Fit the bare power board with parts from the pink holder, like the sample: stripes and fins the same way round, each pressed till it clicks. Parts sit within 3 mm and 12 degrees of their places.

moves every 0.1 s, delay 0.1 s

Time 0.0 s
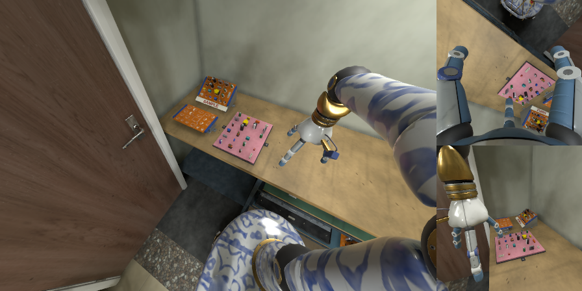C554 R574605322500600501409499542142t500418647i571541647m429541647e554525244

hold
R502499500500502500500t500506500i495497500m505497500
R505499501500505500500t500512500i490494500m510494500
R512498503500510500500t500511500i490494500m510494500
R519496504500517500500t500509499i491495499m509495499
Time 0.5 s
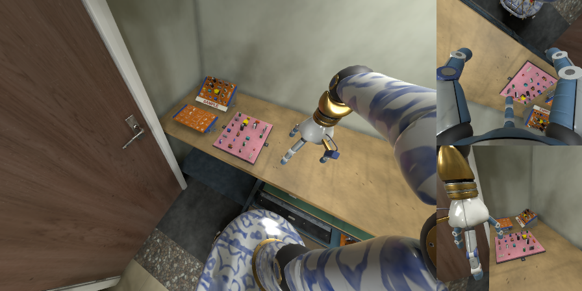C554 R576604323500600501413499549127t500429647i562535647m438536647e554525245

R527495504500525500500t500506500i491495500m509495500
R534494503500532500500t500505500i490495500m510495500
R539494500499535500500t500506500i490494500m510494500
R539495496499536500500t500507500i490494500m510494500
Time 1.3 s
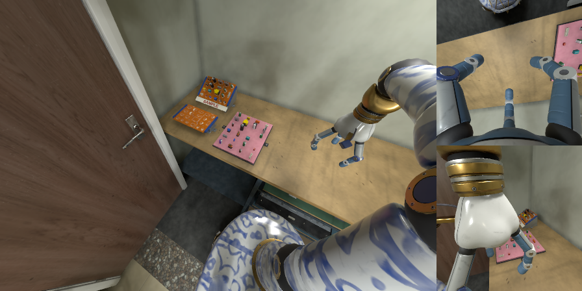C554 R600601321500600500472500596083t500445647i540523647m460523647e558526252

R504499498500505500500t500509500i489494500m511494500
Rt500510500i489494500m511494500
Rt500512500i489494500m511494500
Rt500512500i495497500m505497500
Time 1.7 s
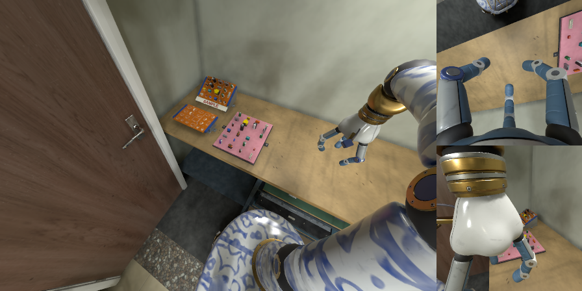C554 R602601320500600500479500598053t500458647i527516647m473516647e558526252

Rt500512500i495497500m505497500
Rt500513500i497498500m503498500
Rt500505498i492496497m508496497
Rt500501500i498499500m502499500 B500503500
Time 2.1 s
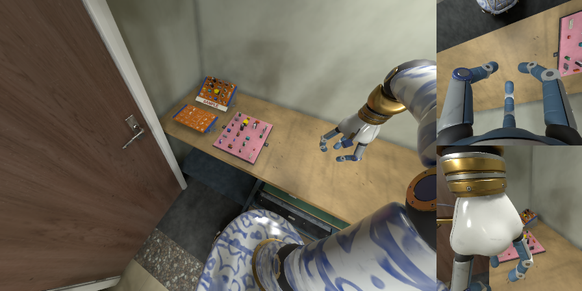C554 R602601320500600500478500598037t500472647i522513647m478513647e558526252

Rt500503500 B501508499
Rt500512497i488493495m512493495 B503515498
Rt500501500i501500500m499500500 B504522498
Rt500500501 B504529497
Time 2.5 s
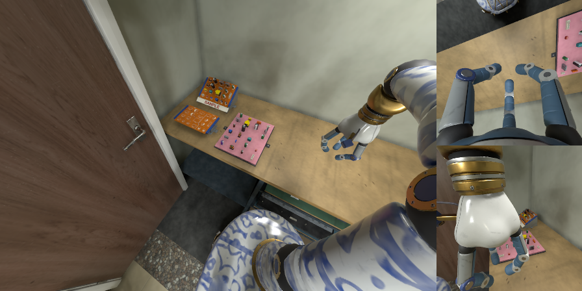C554 R602601320500600500478500598020t500479645i514508644m486508644e558526252

B505535496
B506540496
B508545496
R500500500 B508550495
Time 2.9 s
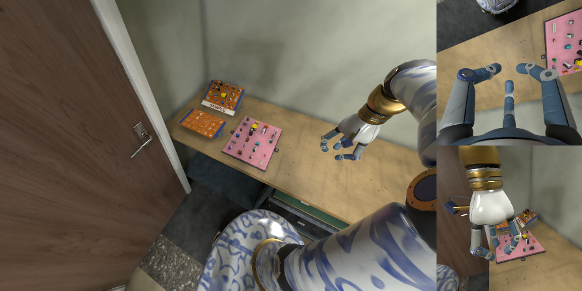C554 R602601320500600500478500598032t500476647i520512646m480512646e560526251

B509554494
B509556494
B509558494
B509561494
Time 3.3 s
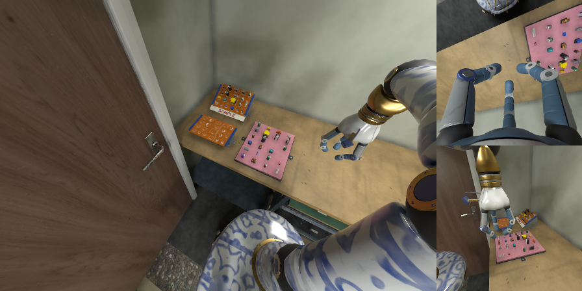C554 R602601320500600500478500598032t500476647i521512646m479512646e560526251

B510561494
B510560494
B510559493
B509557494
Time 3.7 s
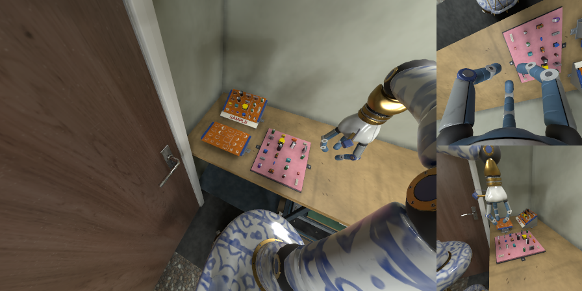C554 R602601320500600500478500598032t500476647i521512646m479512646e560526250

B508554494
B508551495
B507546495
B507541496
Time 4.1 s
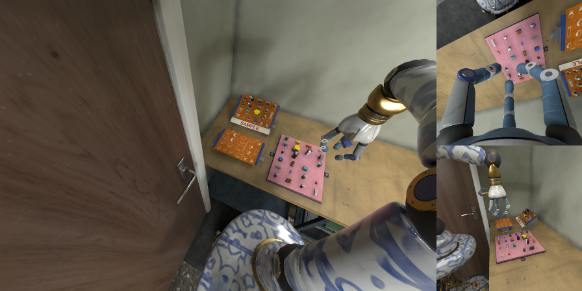C554 R602601320500600500478500598032t500476647i521512646m479512646e560526251

B506536496
B505530497
B503523498
B502516498
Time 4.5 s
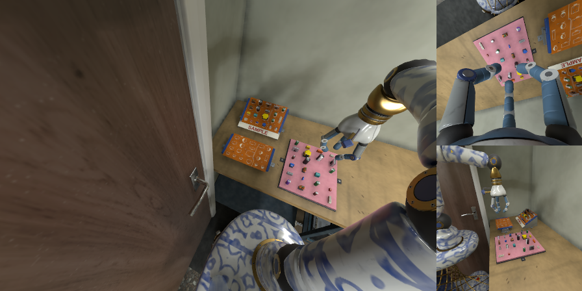C554 R602601320500600500478500598032t500476647i521512646m479512646e559526251

B501510499
hold
hold
hold
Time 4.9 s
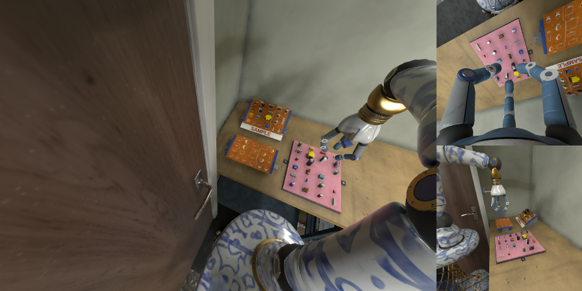C554 R602601320500600500478500598032t500476647i521512646m479512646e558526252

R496500504t500504499i497498500m503499500
R491501509500501500500i496498499m504498499
R487505513500504500500t500502500i499499500m501499500
R486511515500507500500t500501500i498499500m502499500
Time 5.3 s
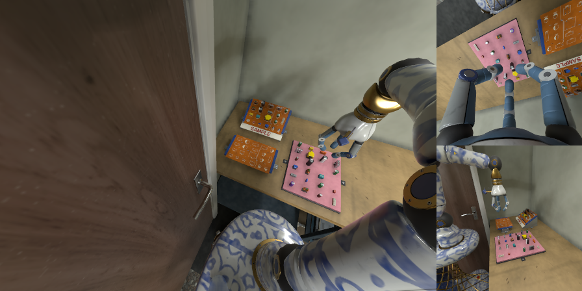C554 R600601323500600500480500598026t500479646i518510646m482511646e558526253

R488527513500512500500t500504499i495497498m505497498
R491542509500516500500t500501500i499500500m501500500
R494555506500521500500t500504498i496498498m504498498
R496562504500525500500t500498501i502501502m498501502
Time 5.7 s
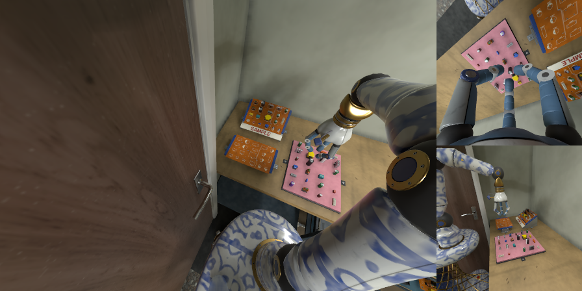C554 R595615328500600500499500600021t500481646i516509645m484509645e558527258

R497566502501526500500i502501501m498501501
R498564501501524500500
R499554500501519499500
R500542500500513499500
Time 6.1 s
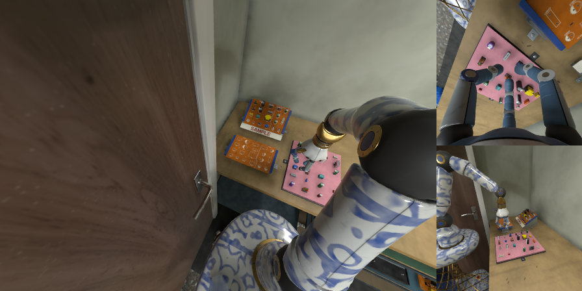C554 R594642329499600499534501594024t500479647i517510646m483510646e559531270

R500527500501507500500
R500516499
R500506499
R500501500500500500500
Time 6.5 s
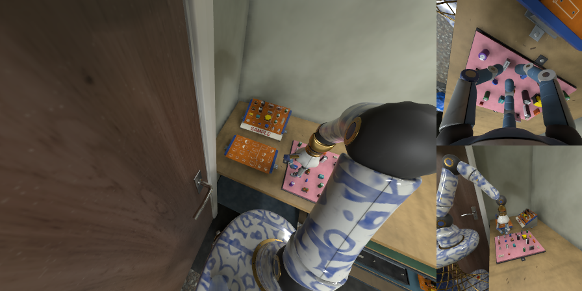C554 R594652328500600500542500591025t500479647i517510646m483510646e561534277

hold
hold
hold
R501506499
R502513497
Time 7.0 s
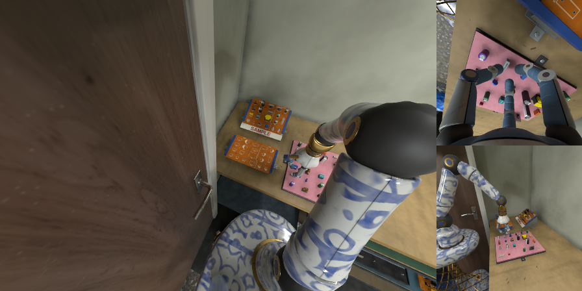C554 R594652328500600500542500591025t500479647i517510646m483510646e561534278

R502518498
R501517499
R500512500
R500507500
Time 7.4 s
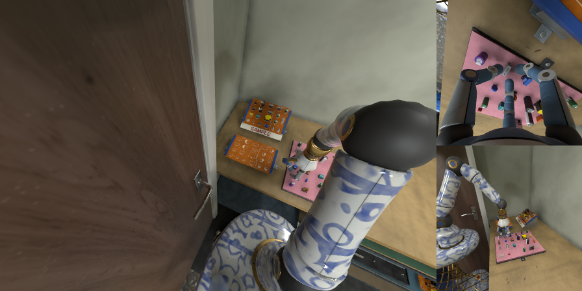C554 R595660328500600500542500591025t500479647i517510646m483510646e563537282

hold
hold
hold
Rt500505500i496498500m504498500
hold
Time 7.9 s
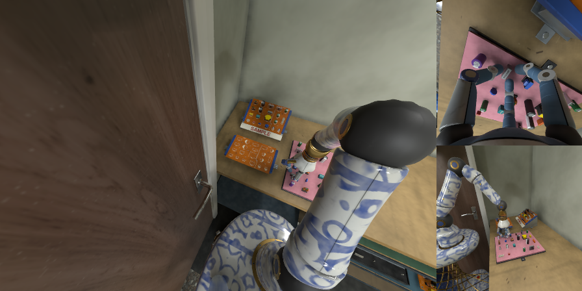C554 R595661328500600500542500591025t500479647i517510646m483510646e563537283

Rt500505500m504498500
Rt500505500i496498500m504498500
Rt500505500i496498500m504497500
Rt500500499i496497500m504497500
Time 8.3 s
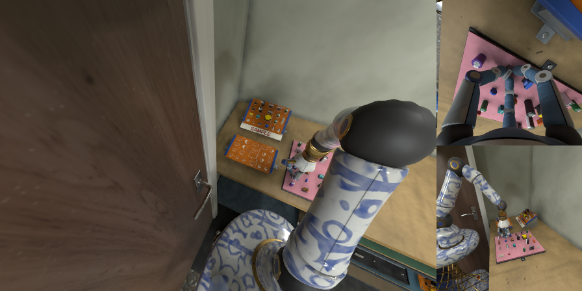C554 R595661328500600500542500591015t500485647i513508647m487508647e563537282

Rt500503498i497498498m503498498
Rt500507496i494496496m506496496
Rt500510496i492495495m508495495
Ri493495496m507495496
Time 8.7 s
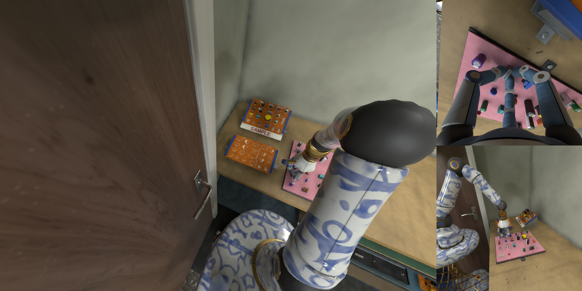C554 R595661328500600500542500591010t500486646i510507646m490507646e563537282

R500497500
R500492500i495495497m505495497
R497485502
R493477505i496494497m504494497
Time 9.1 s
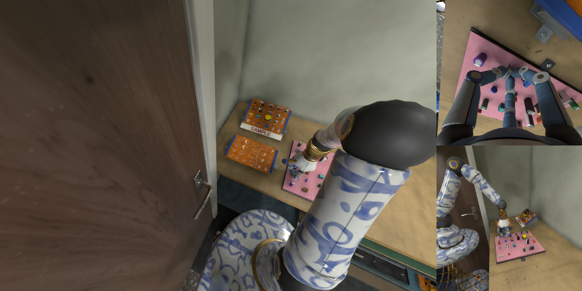C554 R595659328500600500542500591008t500486647i509507645m491507645e563537282

R483476513
R470480523
R459487531
R453492536e478506513
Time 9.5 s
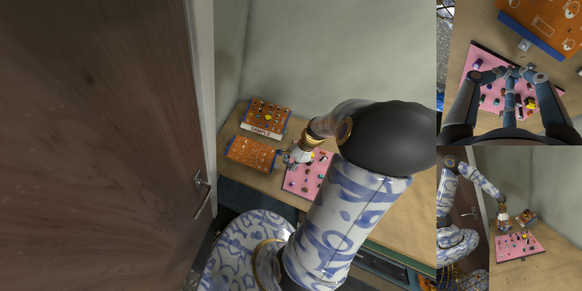C554 R583649337500600500542500591008t500486647i509507645m491507645e556535279

R451496538500500500500e477509517
R450499539
R452500537
R457500533
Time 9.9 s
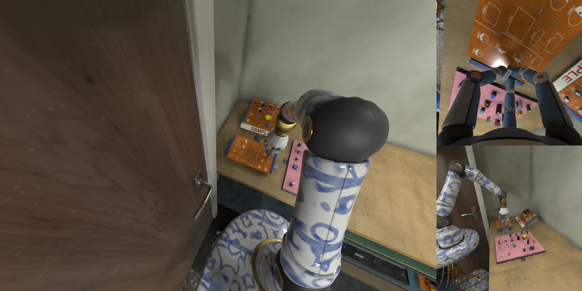C554 R564648351500600500542500591008t500486647i509507645m491507645e549538284

R465501527i497494497m503494497
R477502518
R488504510
R497505504i495495496m505495496
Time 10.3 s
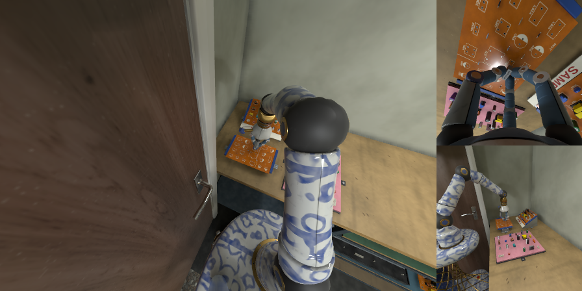C554 R551649360500600500542500591008t500486647i509506645m491506645e543543291

R502505501
R503503500
hold
hold
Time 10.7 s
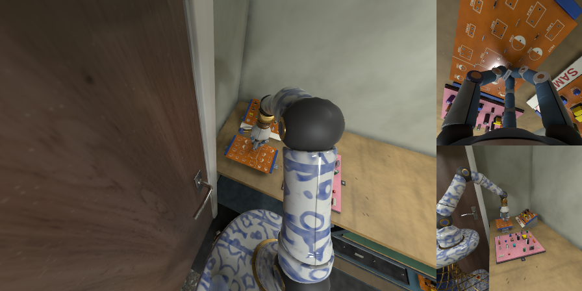C554 R551651361500600500542500591007t500486647i508507644m492507644e543544292

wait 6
R501502499498500501500
R501503499495500502500
R500503500495500502500
R500502500496500501500
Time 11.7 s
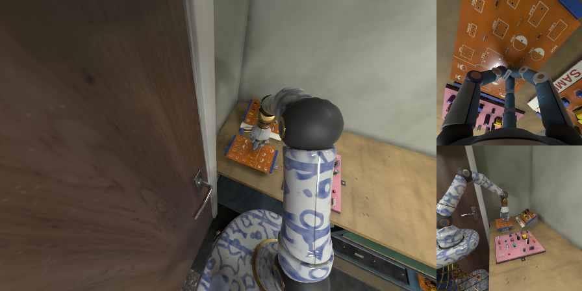C554 R551651361498600497542504591007t500486647i508507644m492507644e544545294

hold
hold
R500500500
hold
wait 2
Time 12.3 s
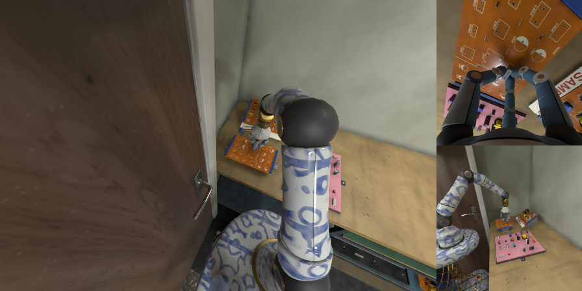C554 R551652361497600493542507590007t500486647i508507644m492507644e544546295

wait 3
R501501500
R501502500
R502503500
R502503500
R502503500
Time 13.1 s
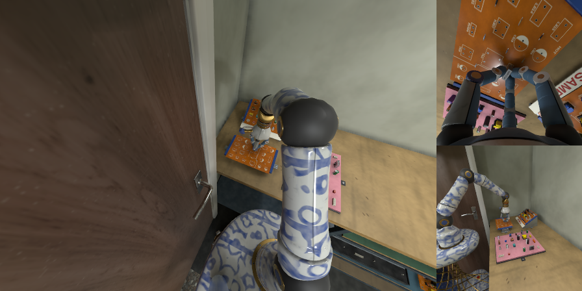C554 R552653361497600493542507590007t500486647i508507644m492507644e544547296

R500503499
hold
hold
hold
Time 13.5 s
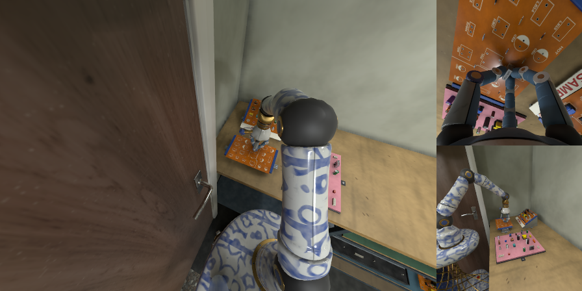C554 R552654361497600493542507590007t500486647i508507644m492507644e544547296

R500501500t500516492i486490491m513490491
R500503500t500526484i475484479m525484479
R500505500t500531478i470480471m530480471
R500507500
R501508500m528480472
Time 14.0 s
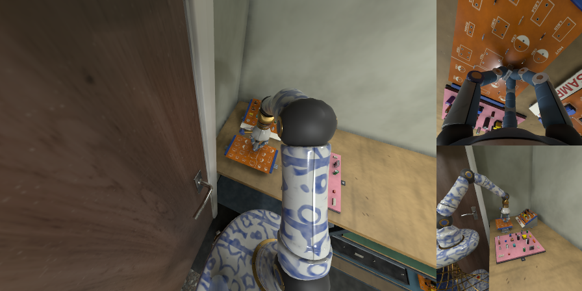C554 R552654361497600493542507590004t500488646i505507643m495507643e544547297

R501508500t500529480
hold
Ri472480473
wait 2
R501504500t500516491i484489488m516489488
R501501500t500499500i499500500m501500500
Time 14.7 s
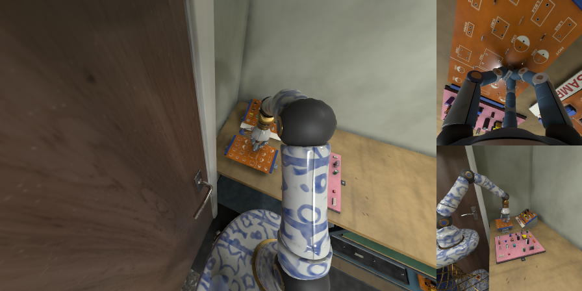C554 R552655361497600494542507590004t500488645i505507643m495507643e544547297

R501501500i501500500m499500500
Rt500499500i501501500m499501500
Rt500499499i501501499m499501499
Rt500498500i502501500m498501500
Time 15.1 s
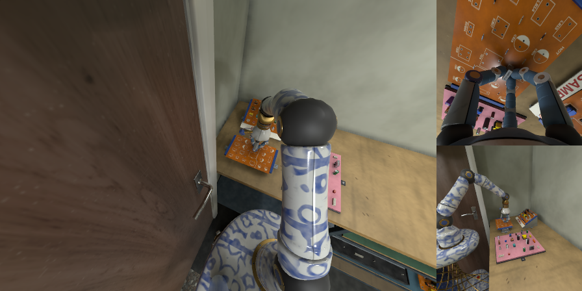C554 R552655361497600493542507590009t500485646i507508643m493508643e544547297

R500500500t500495500i506502501m494502501
Rt500495500i507502502m492501502
R500499500t500496501i507501503m493501503
R500494500i505500502m495501502
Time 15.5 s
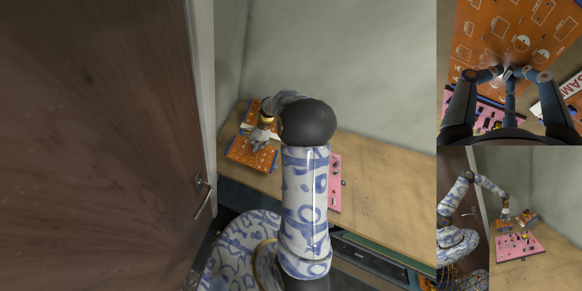C554 R552655361497600493542507590020t500480646i514510645m486509645e544547297

R501487499500501500500i504500502
R504476496500503500500m498500501
R510468492500506500500
R523471481500512499500
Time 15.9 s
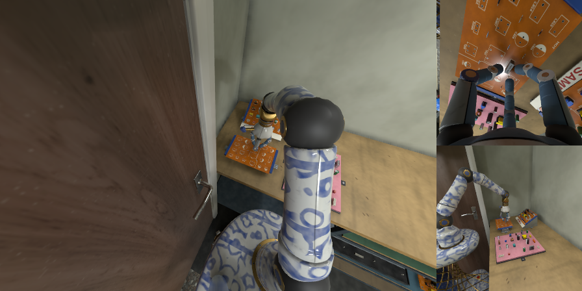C554 R553648359497600494545507589024t500479647i517510647m483510646e545545294

R536481469500518498500m499500500
R546491461500523498500
R549497458500526498500
R551500456500529498500
